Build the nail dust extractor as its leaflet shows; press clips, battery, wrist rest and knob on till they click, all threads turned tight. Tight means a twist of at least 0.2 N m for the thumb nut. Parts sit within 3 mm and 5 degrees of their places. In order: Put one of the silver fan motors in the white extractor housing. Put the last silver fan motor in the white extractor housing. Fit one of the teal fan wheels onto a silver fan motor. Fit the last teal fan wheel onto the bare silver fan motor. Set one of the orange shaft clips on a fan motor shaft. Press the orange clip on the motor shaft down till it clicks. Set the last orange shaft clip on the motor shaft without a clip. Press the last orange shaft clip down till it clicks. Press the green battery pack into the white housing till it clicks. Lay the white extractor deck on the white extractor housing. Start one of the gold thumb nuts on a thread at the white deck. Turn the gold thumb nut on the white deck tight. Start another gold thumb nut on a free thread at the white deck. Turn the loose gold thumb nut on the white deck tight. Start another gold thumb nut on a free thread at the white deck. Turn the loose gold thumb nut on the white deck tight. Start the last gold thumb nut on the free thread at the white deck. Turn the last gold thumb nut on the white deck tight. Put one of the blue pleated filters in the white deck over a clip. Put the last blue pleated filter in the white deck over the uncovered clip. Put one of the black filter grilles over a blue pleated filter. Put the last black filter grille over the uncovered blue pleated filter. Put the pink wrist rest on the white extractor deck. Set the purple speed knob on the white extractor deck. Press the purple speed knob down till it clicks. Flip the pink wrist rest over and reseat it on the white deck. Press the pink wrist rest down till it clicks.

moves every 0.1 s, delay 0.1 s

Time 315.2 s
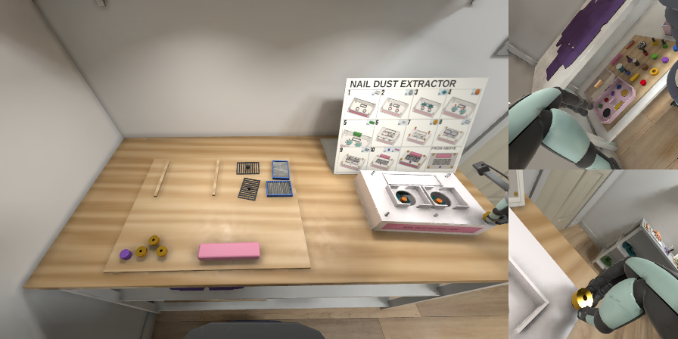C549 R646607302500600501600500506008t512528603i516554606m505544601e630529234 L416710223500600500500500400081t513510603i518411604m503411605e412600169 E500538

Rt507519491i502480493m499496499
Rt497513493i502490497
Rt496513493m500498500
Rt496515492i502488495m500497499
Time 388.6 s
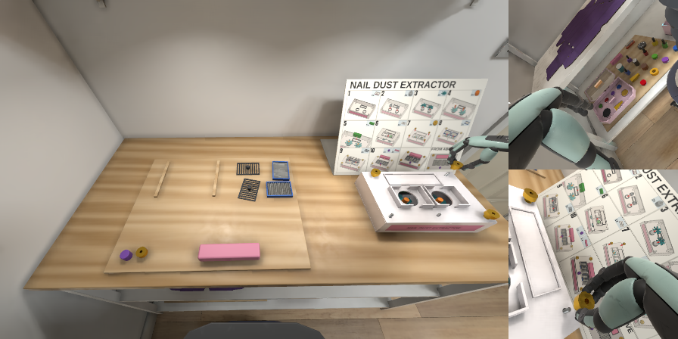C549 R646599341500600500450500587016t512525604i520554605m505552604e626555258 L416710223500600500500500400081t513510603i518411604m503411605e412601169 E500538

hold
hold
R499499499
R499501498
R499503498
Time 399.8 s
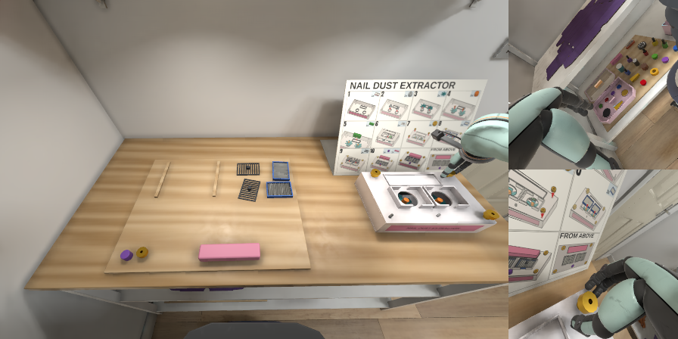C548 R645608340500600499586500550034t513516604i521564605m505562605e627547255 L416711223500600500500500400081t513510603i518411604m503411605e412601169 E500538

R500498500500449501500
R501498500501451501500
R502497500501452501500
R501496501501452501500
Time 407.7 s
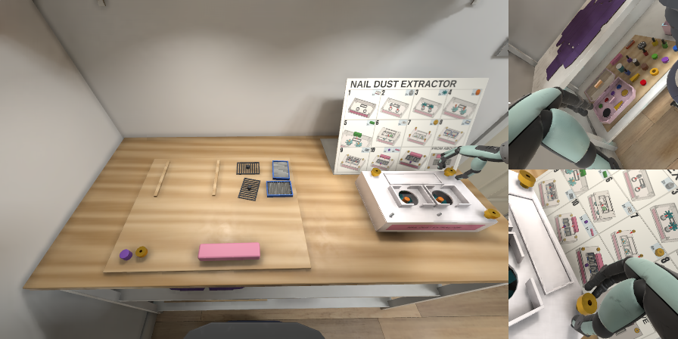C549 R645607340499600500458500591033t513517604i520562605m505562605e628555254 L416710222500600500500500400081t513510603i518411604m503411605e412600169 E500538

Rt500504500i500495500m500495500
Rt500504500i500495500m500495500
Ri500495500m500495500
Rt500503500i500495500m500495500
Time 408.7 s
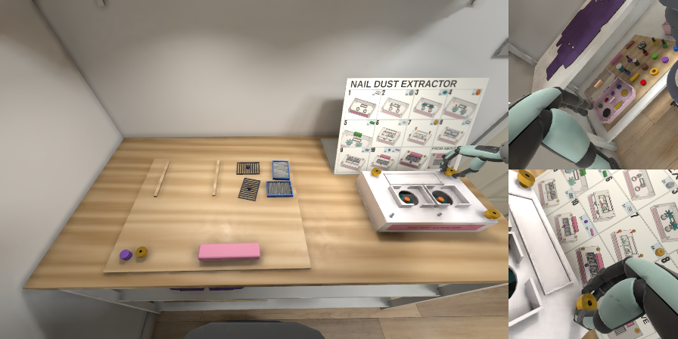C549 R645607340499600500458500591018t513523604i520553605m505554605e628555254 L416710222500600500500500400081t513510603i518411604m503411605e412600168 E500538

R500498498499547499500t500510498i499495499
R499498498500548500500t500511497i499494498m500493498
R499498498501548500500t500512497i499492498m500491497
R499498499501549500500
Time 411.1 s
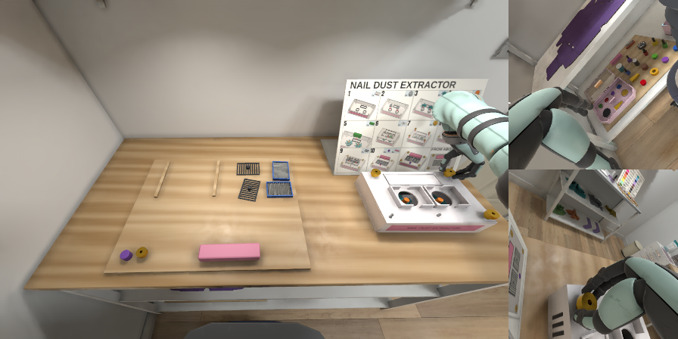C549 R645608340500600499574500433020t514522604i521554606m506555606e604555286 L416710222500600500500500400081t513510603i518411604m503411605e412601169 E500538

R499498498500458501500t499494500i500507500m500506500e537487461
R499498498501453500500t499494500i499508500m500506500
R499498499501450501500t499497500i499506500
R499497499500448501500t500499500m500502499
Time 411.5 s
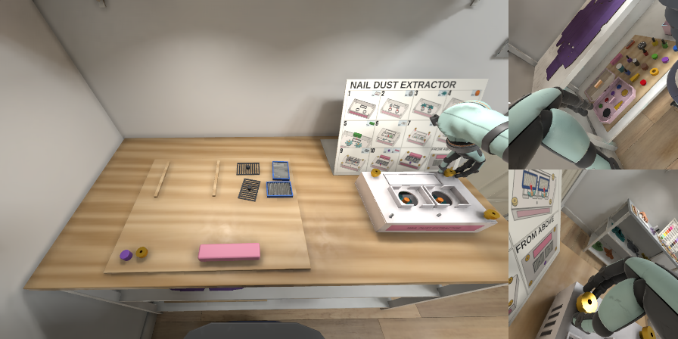C549 R645608340500600499599500487030t513517604i520560606m506560606e620550269 L416710222500600500500500400081t513510603i518411604m503411605e412601169 E500538

R499497499500448501500
R500498500501448501500
R500498500501449501500
R500498499501450501500
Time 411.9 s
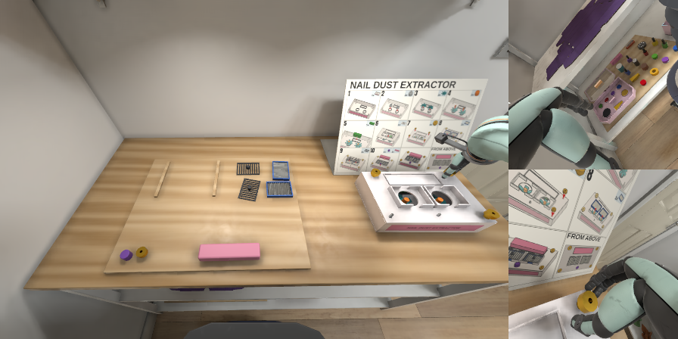C549 R645608340500600499580501561033t513516604i520563606m506562605e628546253 L416710223500600500500500400081t513510603i518411604m503411605e412601169 E500538

R501497499501451501500
R501497500501452500500
R501497501501453500500
R501497501501451501500
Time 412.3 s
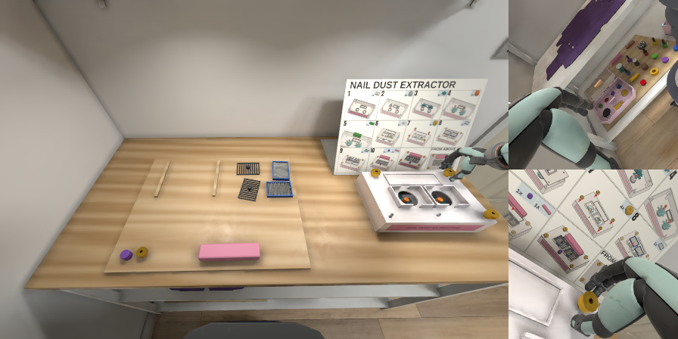C549 R645608340501600498517502599033t513516604i520563606m506562605e630545248 L416710223500600500500500400081t513510603i518411604m503411605e412601169 E500538

R500497500502455501500
R499498499502474501500
hold
hold
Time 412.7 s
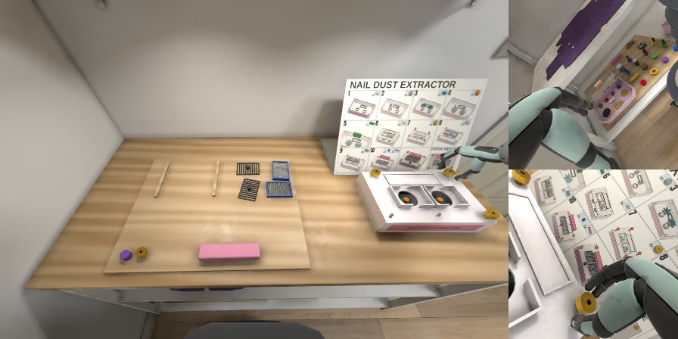C549 R645608340499600500459500591033t513516604i520563606m506562605e627555254 L416710223500600500500500400081t513510603i518411604m503411605e412601169 E500538

hold
R499498499
Rt500501500i500498500m500499500
Rt500505500i500494500m500496500
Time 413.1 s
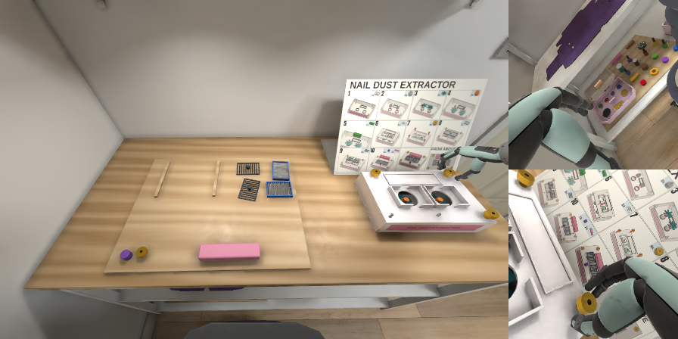C549 R645607340500600500459500591033t513516604i520563606m506562605e628555254 L416710223500600500500500400081t513510603i518411604m503411605e412601169 E500538

hold
Rt500504500i500494500m500496500
Rt500504500i500494500m500496500
Ri500494500m500496500
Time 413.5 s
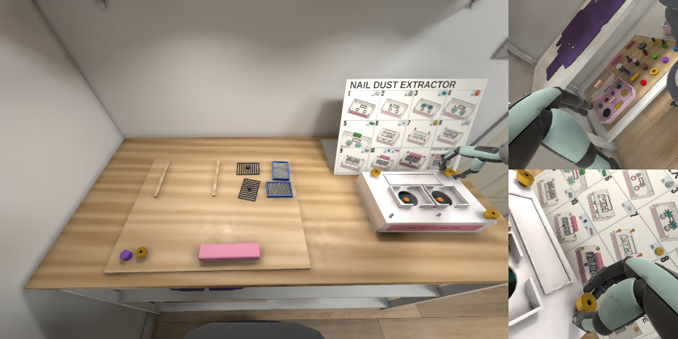C549 R645607340500600500459500591024t513521604i520557606m506558605e628555254 L416710223500600500500500400081t513510603i518411604m503411605e412601169 E500538

Rt500504500i500499499m500496500
Rt500499500m500495500
Rt500503500i500495499m500499500
Rt500508498i499492499m499497499
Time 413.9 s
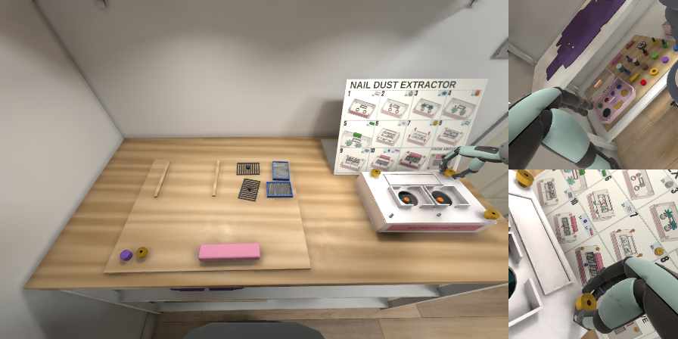C549 R645607340500600500459500591020t513522605i520555605m506555605e628555254 L416710223500600500500500400081t513510603i518411604m503411605e412601169 E500538

Rt501513496i499491498m499496497
R500498499500515500500t501511497m500496498e504487489
R500498499499537499500
R499499498499548499500t502512497
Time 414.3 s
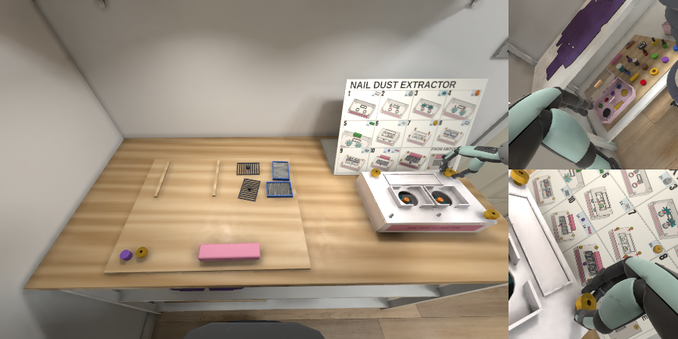C549 R645607340500600500468500595017t512523604i520553606m505554604e628553252 L416710223500600500500500400081t513510603i518411604m503411605e412601169 E500538

R498499498500549500500t502512497i498491498m500496499
R498499499500548500500
R499499499500549500500i498490497
R499499499501551499500
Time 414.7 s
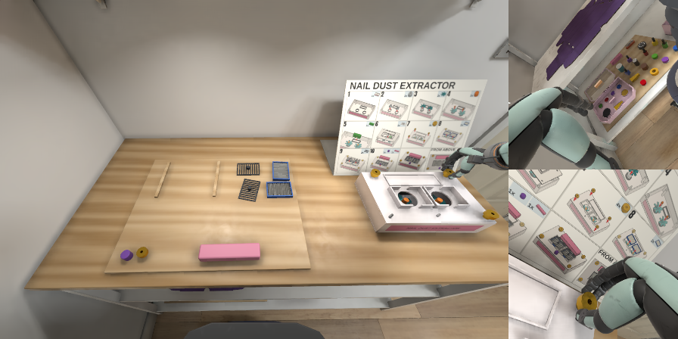C548 R645608340499600498539502592017t511525604i521554606m506555605e630543249 L416711223500600500500500400081t513510603i518411604m503411605e412601169 E500538

R499499499500552499500
R499499499499552499500
R499499499499553499500
R499499499499553499500
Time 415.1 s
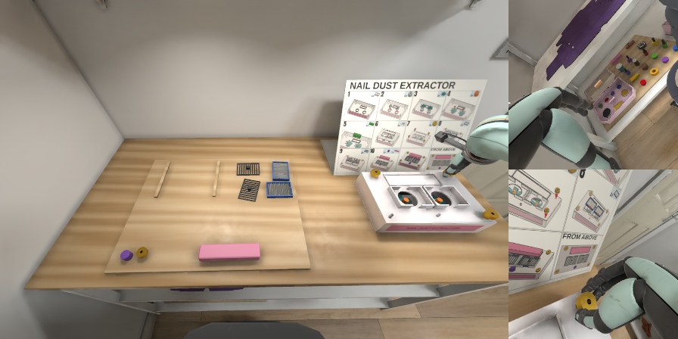C548 R645608340498600500592502539017t512524604i521554606m506554605e626546258 L416711223500600500500500400081t513510603i518411604m503411605e412601169 E500538

R499499499499553499500
R499498499499549499500t503512496
R499498499499540499500
R499499499499533499500
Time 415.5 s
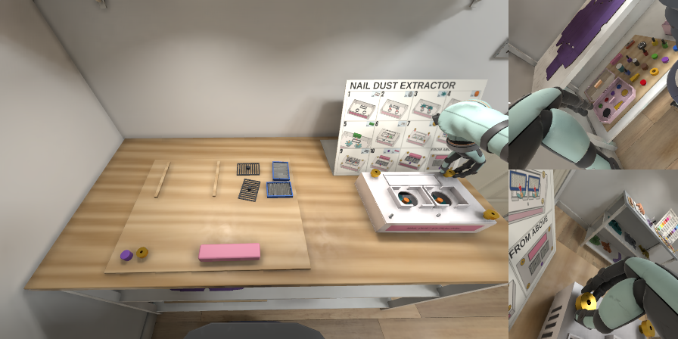C549 R646608340499600500593501463017t512523604i521553606m506553605e615552275 L416711223500600500500500400081t513510603i518411604m503411605e412601169 E500538

R499498499499529499500
R499498499499518500500
R498499499500506500500
hold
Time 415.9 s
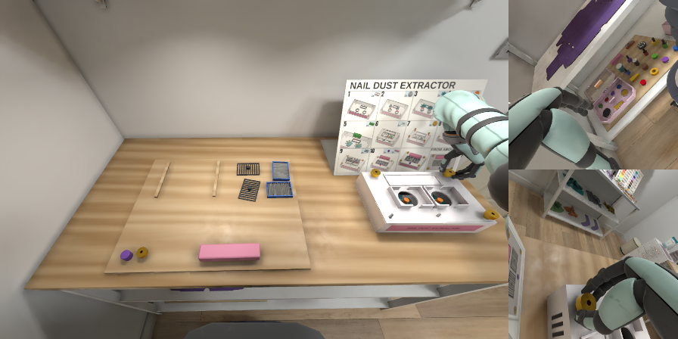C549 R646608340499600499570500429017t512523604i520553605m506553605e600555289 L416711223500600500500500400081t513510603i518411604m503411605e412601169 E500538

hold
R499498499500499500500t503510498i499493498m500497499
R499498499500498500500t501503500i500498500m500499500
R499498499500497500500t500499500i500501500m500501500
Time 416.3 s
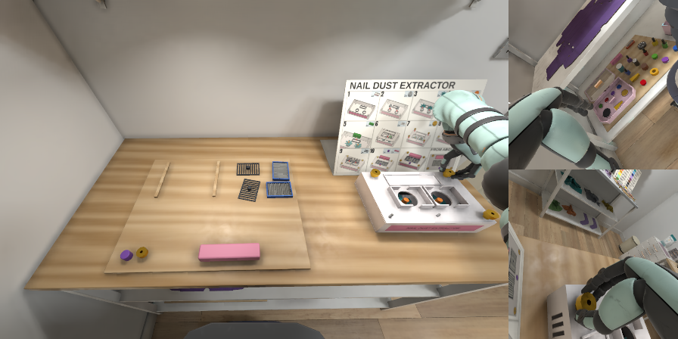C548 R645608340499600500570500429017t512523604i521553606m506553605e599555289 L416711223500600500500500400081t513510603i518411604m503411605e412601169 E500538

R499498499500493500500t500499500m500501500
R500499499500480500500t500498500i499502500m500502500
R500499499500466500500t500497500i500502500m500502500e540488463
R499498498501457501500t500494500i500507500m500506500
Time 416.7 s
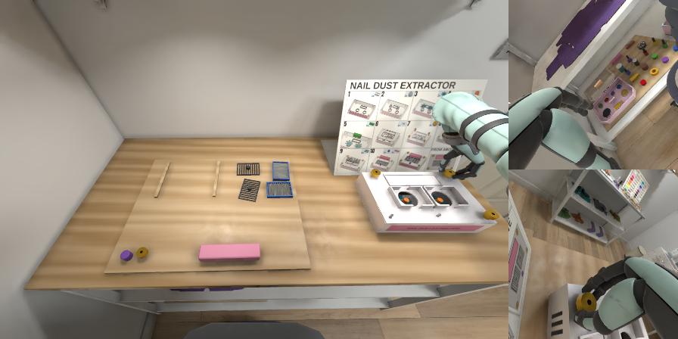C549 R646608340500600499580500441021t512522604i521555606m506556605e608554283 L416711223500600500500500400081t513510603i518411604m503411605e412601169 E500538

R498498498501453501500t500495500i500507499m500506500
R499497499500451501500t500497500i499505499
R499498499500451501500m500502500
R500498499501451501500
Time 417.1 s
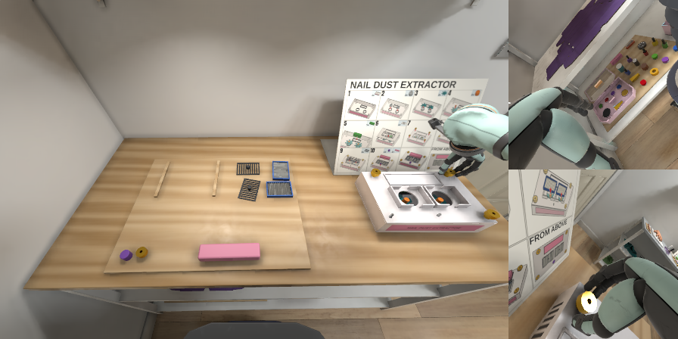C549 R645608340500600499600500506032t512517604i520562605m506562605e622548265 L416710222500600500500500400081t513510603i518411604m503411605e412601169 E500538

R500498500501450501500
R500497500501450500500
R499497499501450501500
R500498499501451501500
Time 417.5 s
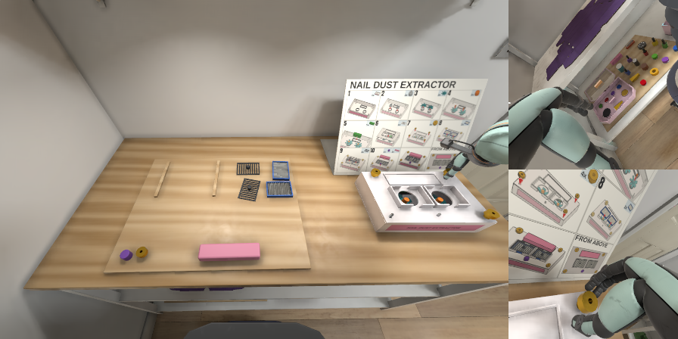C549 R645608340500600499569501572033t512517604i520562605m506562605e629544251 L416710223500600500500500400081t513510603i518411604m503411605e412601169 E500538

R502497500501453500500
R502497501501454500500
R501498501501453501500
R500498500502460501500e495520516
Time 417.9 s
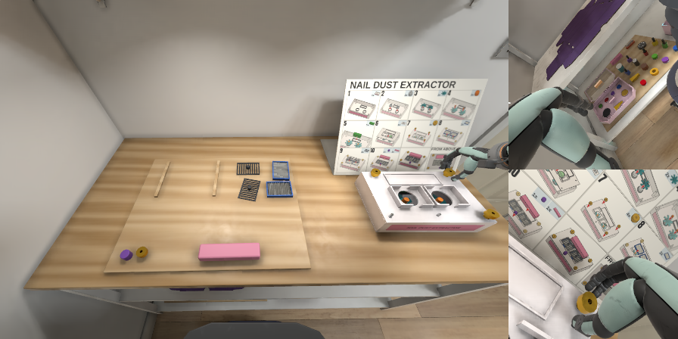C549 R645608340500600498504502600033t512517604i520562605m506562605e630546248 L416710223500600500500500400081t513510603i518411604m503411605e412601169 E500538

R498498499502479501500
R498497499
hold
hold
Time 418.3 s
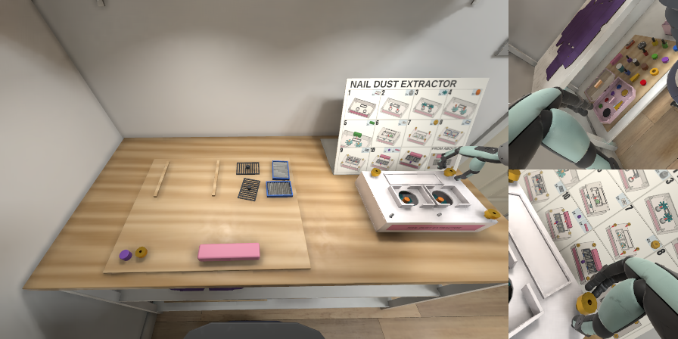C549 R645607340499600500468500595033t512517604i520562605m506562605e629551252 L416710222500600500500500400081t513510603i518411604m503411605e412600168 E500538

hold
Rt501502500i500499500m500498500
Rt501505500i500496500m500495500
hold
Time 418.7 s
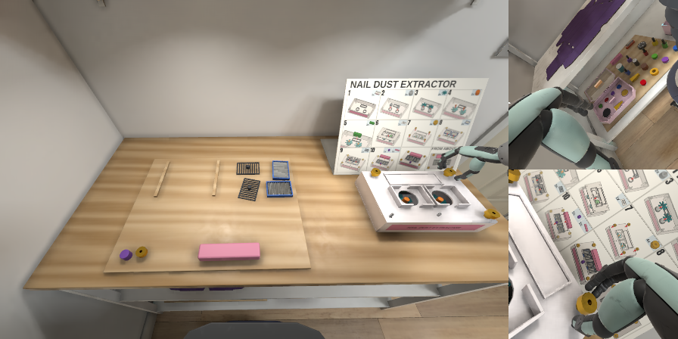C549 R645607340499600500468500595033t512517604i520562605m506562605e629551252 L416710222500600500500500400081t513510603i518411604m503411605e412600169 E500538

Rt500504500i500496500m500495500
Rt500503500i500496500m500495500
Rt500503500i500496500m500495500
Rt500503500i500496500m499500500
